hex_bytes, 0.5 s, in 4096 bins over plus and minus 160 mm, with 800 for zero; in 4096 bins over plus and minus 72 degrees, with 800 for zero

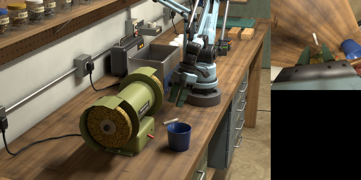R 143 661 1490, -30 94 -16, 48 0 -88, 40. Camera 747, -1 38 93, 100 2 0

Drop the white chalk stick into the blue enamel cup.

84B80EA9C800800800925
